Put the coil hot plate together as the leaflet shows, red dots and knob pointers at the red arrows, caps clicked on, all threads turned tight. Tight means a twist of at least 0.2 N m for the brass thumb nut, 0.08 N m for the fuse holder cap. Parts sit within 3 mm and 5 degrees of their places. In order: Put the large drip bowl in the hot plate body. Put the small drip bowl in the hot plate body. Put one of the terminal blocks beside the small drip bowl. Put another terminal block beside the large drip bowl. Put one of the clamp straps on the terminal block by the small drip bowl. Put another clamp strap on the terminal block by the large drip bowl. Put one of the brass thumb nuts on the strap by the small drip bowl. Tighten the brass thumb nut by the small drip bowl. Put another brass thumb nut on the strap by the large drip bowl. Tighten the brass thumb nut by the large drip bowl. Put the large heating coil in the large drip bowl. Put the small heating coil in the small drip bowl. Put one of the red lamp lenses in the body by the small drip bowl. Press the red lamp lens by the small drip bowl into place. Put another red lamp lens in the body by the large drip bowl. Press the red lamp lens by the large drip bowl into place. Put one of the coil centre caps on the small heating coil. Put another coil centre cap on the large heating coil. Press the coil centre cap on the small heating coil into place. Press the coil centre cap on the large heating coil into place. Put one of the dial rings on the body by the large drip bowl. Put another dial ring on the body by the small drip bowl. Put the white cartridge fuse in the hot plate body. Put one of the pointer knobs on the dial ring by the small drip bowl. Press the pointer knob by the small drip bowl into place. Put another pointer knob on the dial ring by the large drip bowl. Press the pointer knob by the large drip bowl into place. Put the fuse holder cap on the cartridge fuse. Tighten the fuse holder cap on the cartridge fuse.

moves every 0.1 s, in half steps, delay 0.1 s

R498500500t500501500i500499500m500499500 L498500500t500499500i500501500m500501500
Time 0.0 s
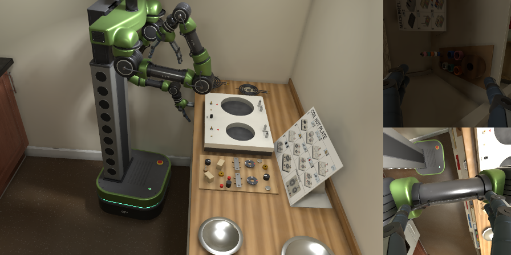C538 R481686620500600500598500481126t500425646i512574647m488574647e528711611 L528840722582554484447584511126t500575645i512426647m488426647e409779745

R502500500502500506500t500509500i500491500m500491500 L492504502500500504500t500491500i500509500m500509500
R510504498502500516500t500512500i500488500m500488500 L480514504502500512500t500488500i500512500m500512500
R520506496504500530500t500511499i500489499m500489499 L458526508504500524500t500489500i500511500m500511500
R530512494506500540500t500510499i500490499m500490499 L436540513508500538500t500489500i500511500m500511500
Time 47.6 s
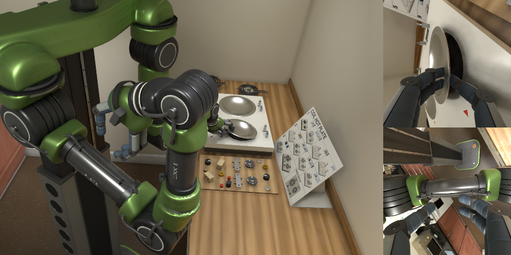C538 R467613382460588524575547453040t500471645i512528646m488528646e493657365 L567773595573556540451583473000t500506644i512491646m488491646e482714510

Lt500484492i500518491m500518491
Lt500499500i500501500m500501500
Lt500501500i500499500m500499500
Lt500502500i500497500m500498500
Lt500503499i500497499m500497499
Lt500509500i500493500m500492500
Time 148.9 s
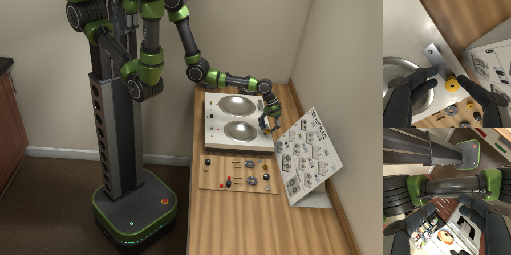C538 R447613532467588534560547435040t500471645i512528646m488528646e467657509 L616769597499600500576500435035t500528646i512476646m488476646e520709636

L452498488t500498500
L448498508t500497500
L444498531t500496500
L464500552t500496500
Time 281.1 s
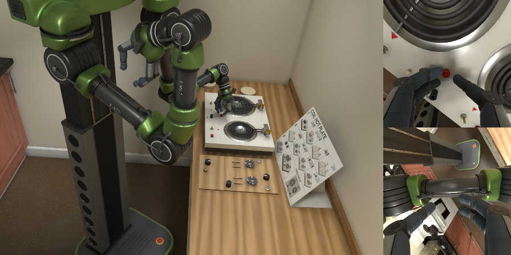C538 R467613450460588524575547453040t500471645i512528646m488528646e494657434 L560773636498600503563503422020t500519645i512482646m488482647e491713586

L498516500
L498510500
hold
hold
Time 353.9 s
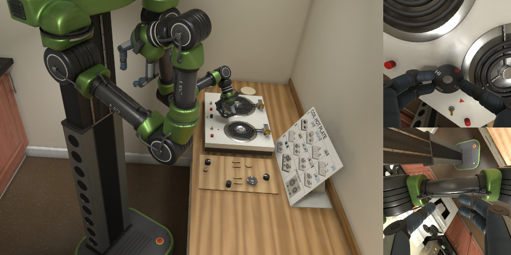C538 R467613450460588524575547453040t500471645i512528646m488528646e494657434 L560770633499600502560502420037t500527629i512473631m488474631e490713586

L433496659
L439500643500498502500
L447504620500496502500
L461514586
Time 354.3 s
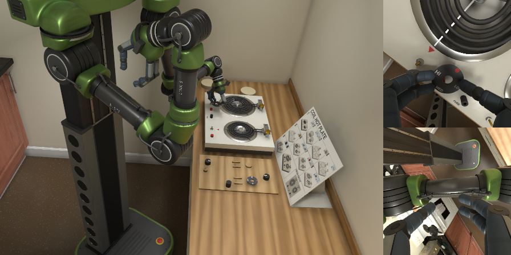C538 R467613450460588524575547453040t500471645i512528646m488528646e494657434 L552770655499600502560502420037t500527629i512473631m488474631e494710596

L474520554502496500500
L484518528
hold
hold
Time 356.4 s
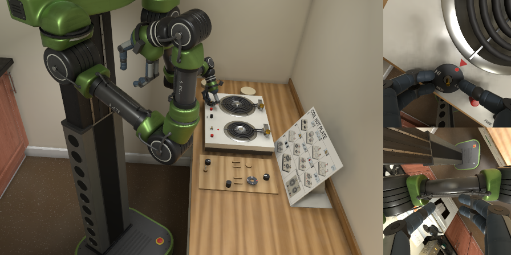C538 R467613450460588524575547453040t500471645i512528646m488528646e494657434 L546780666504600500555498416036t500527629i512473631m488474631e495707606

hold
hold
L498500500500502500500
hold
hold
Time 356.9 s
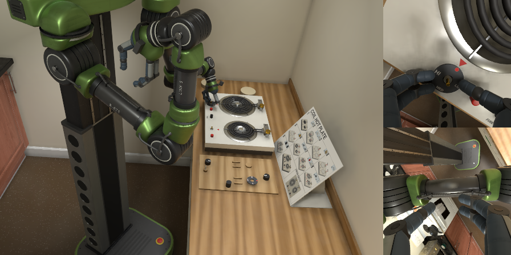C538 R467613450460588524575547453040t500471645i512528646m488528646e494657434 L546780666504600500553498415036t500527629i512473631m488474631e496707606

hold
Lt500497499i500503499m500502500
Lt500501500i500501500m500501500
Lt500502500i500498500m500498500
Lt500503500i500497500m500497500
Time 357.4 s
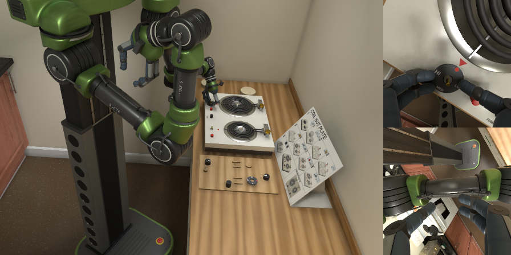C538 R467613450460588524575547453040t500471645i512528646m488528646e494657434 L546780666504600500552498415036t500527629i512473631m488474631e496707606

Lt500504500i500495500m500495500
Lt500509506i500492505m500492505
Lm500492505
Lm500492505
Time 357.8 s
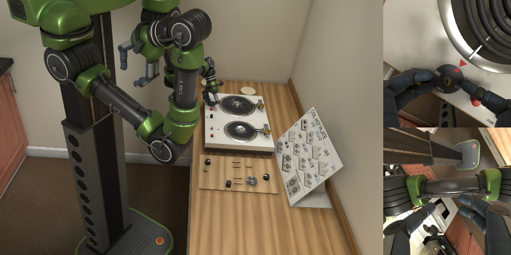C538 R467613450460588524575547453040t500471645i512528646m488528646e494657434 L547779666503600500552498415049t500534632i512467633m488469633e496706606

Lt500503502i500496503m500493504
hold
L498504500t500502501i500497502m500493503
L498500500
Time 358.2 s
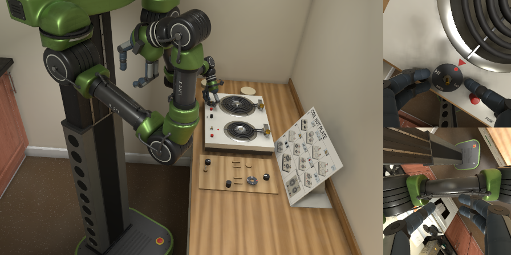C538 R467613450460588524575547453040t500471645i512528646m488528646e494657434 L547779666503600501552499415055t500537635i512465636m488466635e496707606

L500484492i500496501m500493503
L502460482m500493502
L514444448498502500500t500499500i500499500
L527442402500506500500i500501500m500502499
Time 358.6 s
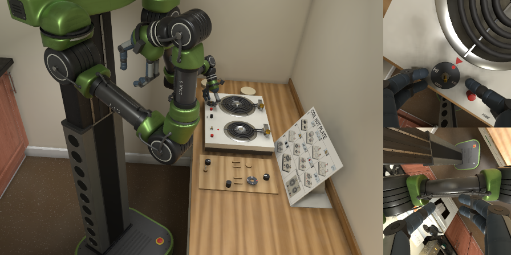C538 R468613451460588524575547453040t500471645i512528646m488528646e494657434 L548774663503600500552498415061t500538635i512462637m488459638e495708603

L541458358i500502499m500504498
L548474332500506500500
L552488322500506502500m500503499
L552494320
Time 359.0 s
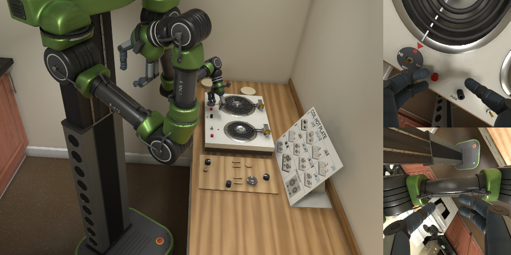C538 R467613450460588524575547453040t500471645i512528646m488528646e494657434 L554769643503600501550499413057t500537635i512464636m488463636e492712592

L552498320m500501500
L552500320500502500500
L554500320500502500500
L554500318
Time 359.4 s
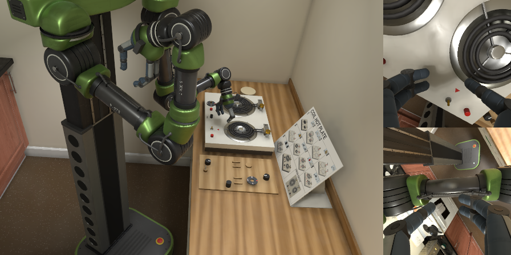C538 R467613450460588524575547453040t500471645i512528646m488528646e494657434 L564769611501600502548501412057t500537635i512464636m488464636e484715576

L554500318500500502500
L554500316
L554500318
L554500318
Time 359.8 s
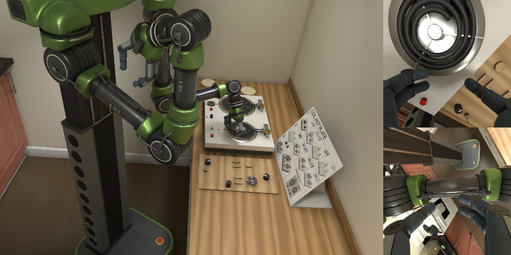C538 R467613450460588524575547453040t500471645i512528646m488528646e494657434 L573769582499600503548503412057t500537635i512464636m488464636e482715573

L556500317498500500500
L556502317
L556510319
L554524324500500500500
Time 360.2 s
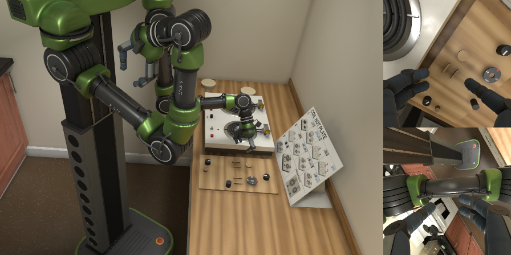C538 R467613450460588524575547453040t500471645i512528646m488528646e494657434 L582770554499600503548503412057t500537635i512464636m488464636e488714571

L549542342500502500500
L541560368
L527568406498502500500
L515566444
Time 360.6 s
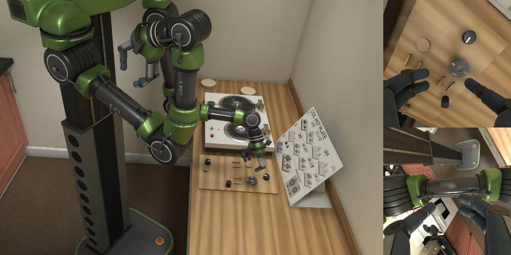C538 R467613450460588524575547453040t500471645i512528646m488528646e494657434 L589778531498600503547504412057t500537635i512464636m488464636e498713567

L508552474
hold
hold
hold
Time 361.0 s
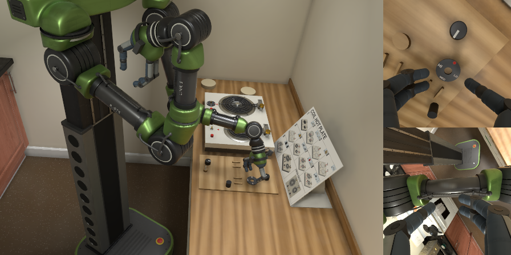C538 R467613450460588524575547453040t500471645i512528646m488528646e494657434 L590784528498600503547503412057t500537635i512464636m488464636e501712565

hold
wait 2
L500512500
L500526502
L500536502
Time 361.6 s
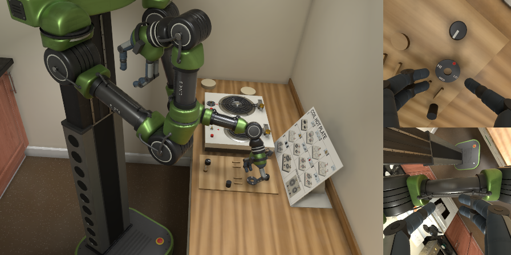C538 R467613450460588524575547453040t500471645i512528646m488528646e494657434 L590786528498600502547503412057t500537635i512464636m488464636e501712565

L500538502500500498500
L500532502
L500526500
L498516500
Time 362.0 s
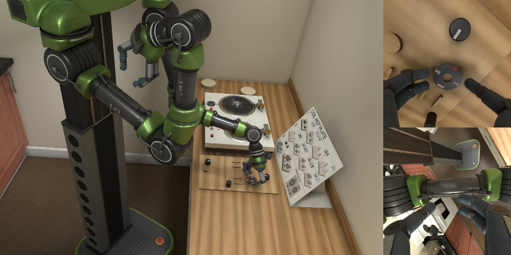C538 R467613450460588524575547453040t500471645i512528646m488528646e494657434 L590792528499600502547503412057t500537635i512464636m488464636e503711565

L498510500
hold
hold
hold
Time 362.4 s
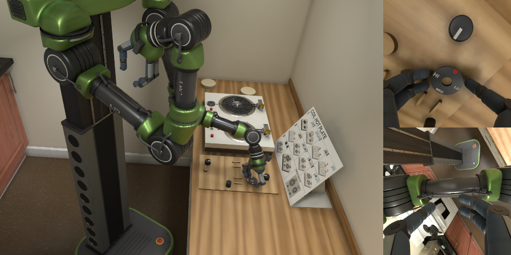C538 R467613450460588524575547453040t500471645i512528646m488528646e494657434 L591794528499600502547503412057t500537635i512464636m488464636e503711565

Lt500496495i500504495m500504495
Lt500495494i500505495m500505495
Lt500496495i500505496m500505496
Lt500496498i500504498m500504498
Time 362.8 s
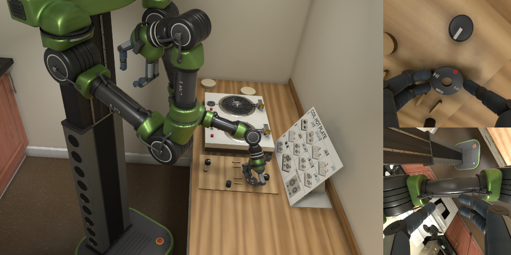C538 R467613450460588524575547453040t500471645i512528646m488528646e494657434 L591794528499600502547503412048t500533631i512468632m488468632e503711565

Lt500496499i500504499m500504499
Lt500495500i500505500m500505500
Lt500500501i500505500m500501500
Lt500499500i500500501
Lt500497498i500501499m500502499
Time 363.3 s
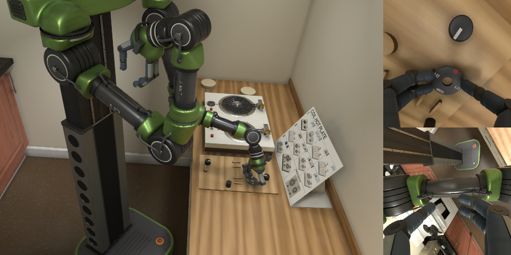C538 R467613450460588524575547453040t500471645i512528646m488528646e494657434 L591793528499600502547502412041t500530630i512473631m488471631e503711565

Lt500495498i500502499m500503499
hold
L498496500i500503499m500503499
L498488502t500497499m500504499
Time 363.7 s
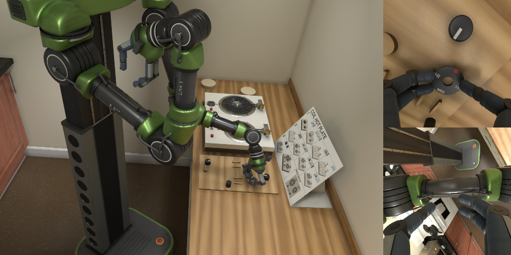C538 R467613450460588524575547453040t500471645i512528646m488528646e494657434 L591793528499600502547502412037t500527628i512473630m488472630e503711565

L494468508t500496499i500503499
L488444518t500495499i500504499m500504499
L468430550500502500500t500495498
L449428586500504500500m500505499
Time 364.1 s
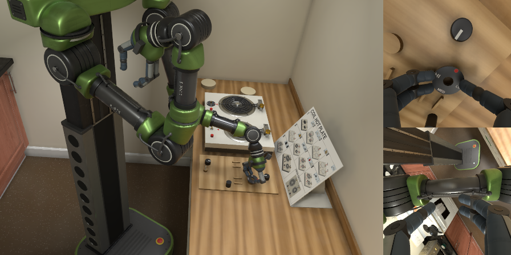C538 R467613450460588524575547453040t500471645i512528646m488528646e494657434 L590790529499600502547503412037t500527629i512474630m488473630e501712565

L429438619500508500500t500494498
L419452637500510500500
L413464645500512502500
L411472649502514502500
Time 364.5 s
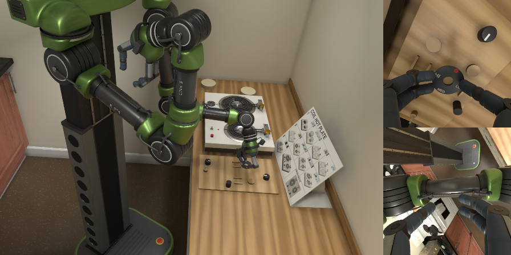C538 R467613450460588524575547453040t500471645i512528646m488528646e494657434 L581779544500600502544502410037t500527629i512474630m488473631e488714570

L411476649502514502500
L409478649502512500500
L409478649
L409476649500502500500
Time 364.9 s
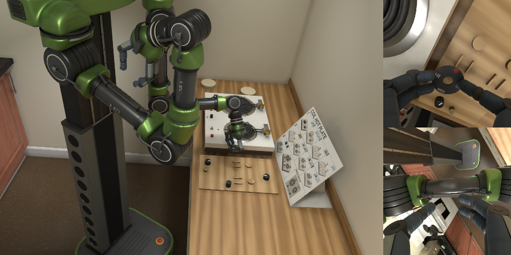C538 R467613450460588524575547453040t500471645i512528646m488528646e494657434 L566775571500600502537502407037t500527629i512474630m488473631e473715571

L411478647500494502500
L415480641502488502500
L423488627502484502500
L435494607502482502500
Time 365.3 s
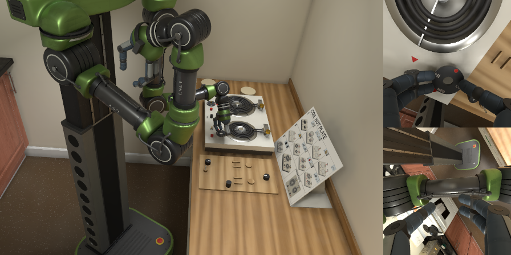C538 R467613450460588524575547453040t500471645i512528646m488528646e494657434 L554772591500600502538502408037t500527629i512474630m488473631e470714568

L453508578502486502500
L468516552502490502500
L484516528502494500500
hold
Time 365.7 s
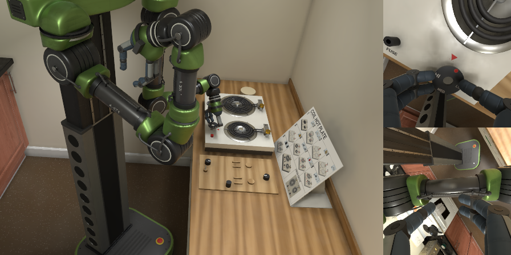C538 R467613450460588524575547453040t500471645i512528646m488528646e494657434 L545773605499600502546502411037t500527629i512474630m488473631e470714566

hold
hold
hold
L498512500496504498500
L500522500494506498500
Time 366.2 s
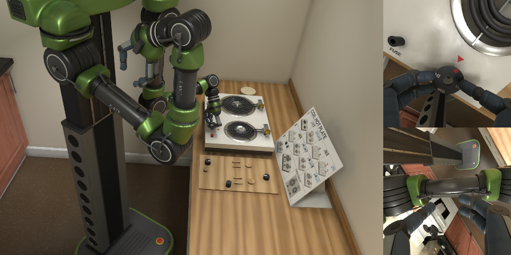C538 R467613450460588524575547453040t500471645i512528646m488528646e494657434 L544773606499600503547503412037t500527629i512474630m488473631e470714566

L500528502492506496500
L500528502494506498500
L498522500
L498516500
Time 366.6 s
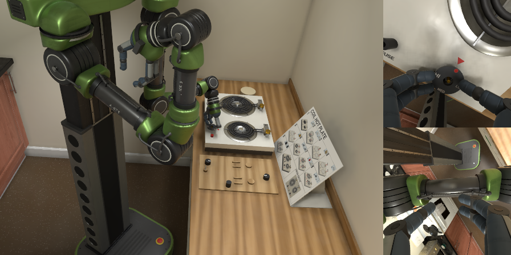C538 R467613450460588524575547453040t500471645i512528646m488528646e494657434 L545777606500600499544499410037t500527629i512474630m488473631e472715566

L498510500
L498506500
hold
hold
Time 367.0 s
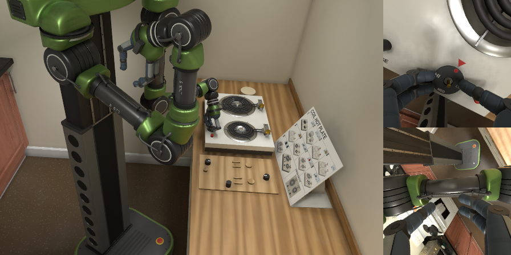C538 R467613450460588524575547453040t500471645i512528646m488528646e494657434 L545780606500600498544498410037t500527629i512474630m488473631e472715567

hold
Lt500496498i500503499m500504498
Lt500499500i500501500m500501500
Lt500501500i500499500m500499500
Lt500502500i500498500m500498500
Lt500504500i500496500m500496500
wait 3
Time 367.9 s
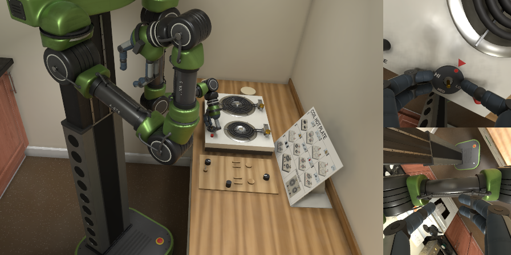C538 R467613450460588524575547453040t500471645i512528646m488528646e494657434 L545780606500600498543498410043t500530629i512471630m488470631e472715567

Lt500501500i500499500
L498494500
L498490500
L498484500
L496480500
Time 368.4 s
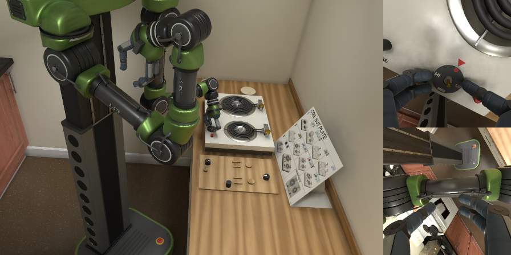C538 R467613450460588524575547453040t500471645i512528646m488528646e494657434 L545779606500600498543498410046t500531629i512469630m488469631e472715567

L496476490
L494474478
L492476462
L490480456
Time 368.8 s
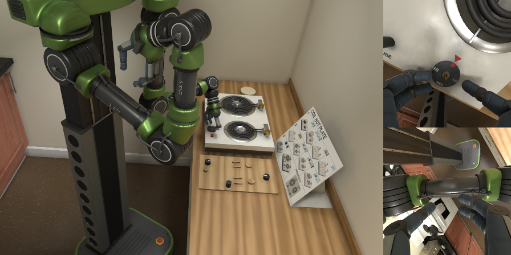C538 R467613450460588524575547453040t500471645i512528646m488528646e494657434 L544775603500600499544498410046t500531629i512469630m488469631e470714565

L492486464
hold
hold
hold
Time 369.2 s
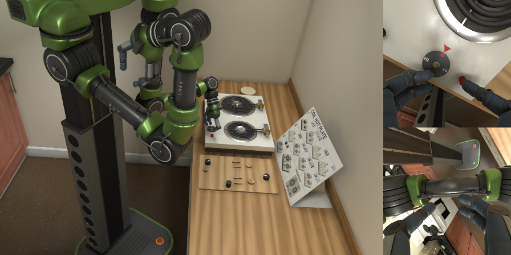C538 R467613450460588524575547453040t500471645i512528646m488528646e494657434 L543773599500600499543499410046t500531629i512469630m488469631e467714564

hold
hold
hold
L494488482500508500500t500492500i500508500m500509499
L492478460500520500500t500489500i500512500m500512499
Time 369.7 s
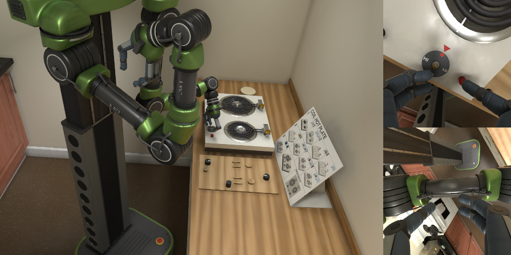C538 R467613450460588524575547453040t500471645i512528646m488528646e494657434 L543773599500600498543498410045t500531629i512470630m488469631e467714563

L485476416500544500500t500489501i500512500m500512500
L479480376500568500500i500505500m500505500
L473488342502594500500t500498499i500502499m500502499
L466498324502610500500t500497500i500503500m500503500
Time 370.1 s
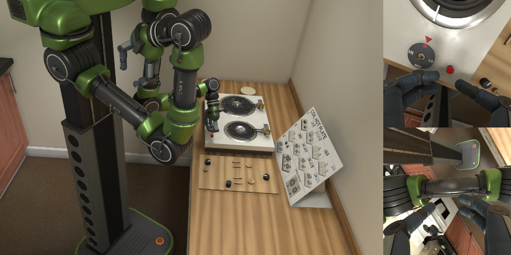C538 R467613450460588524575547453040t500471645i512528646m488528646e494657434 L542770585500600499520499402022t500520630i512481630m488481631e460713564

L466510318500618498500t500496500i500505500m500505500
L466524324500616498500
L471544348498598498500t500499500i500501500m500501500
L477560378498578500500t500496498i500502499m500502499
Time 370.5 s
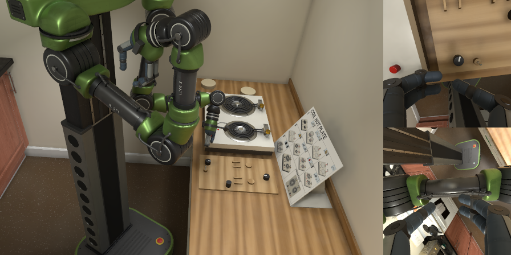C538 R467613450460588524575547453040t500471645i512528646m488528646e494657434 L538771561500600501466501406015t500516629i512485630m488484630e457713570

L483564420498550502500t500499500i500501500m500501500
L490558454498528502500t500497498i500502499m500502499
L494538480t500501501i500500501m500500501
L496520494m500500501
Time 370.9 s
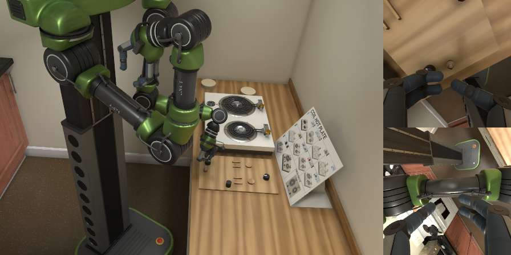C538 R467613450460588524575547453040t500471645i512528646m488528646e494657434 L535781545500600501436501423011t500514628i512486630m488486630e462714575

L498506500498502500500
hold
hold
hold
